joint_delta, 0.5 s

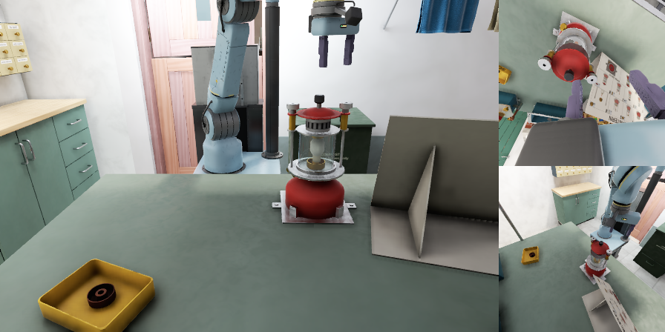R joints -31 18 10 70 -40 112 150, 439 298 340, 1 1 -100, -57 82 0, 63. Torso joints 391. Base. Camera 1184 180 405, -92 -7 -39, -6 100 -3

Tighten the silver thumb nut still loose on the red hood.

R504421500595525478512509 B500500500
